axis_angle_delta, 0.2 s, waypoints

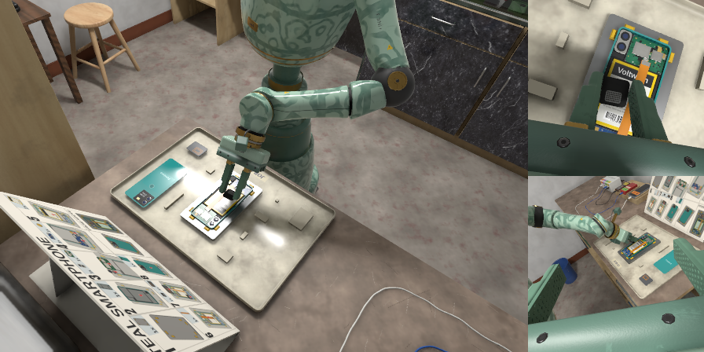R 405 -70 436, 3 96 -29, 99 -7 -10, 110. L 433 421 67, 52 32 -79, 52 -86 0, 28. Camera 662 890 748, -36 -53 -77, -86 50 6

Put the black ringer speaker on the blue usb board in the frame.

right position: 0.0 0.0 0.0; rotation: -0.82 -0.23 -0.53 0.1
left position: -3.6 -1.5 -0.9; rotation: 0.09 -0.28 -0.96 6.8; gripper: 2.4
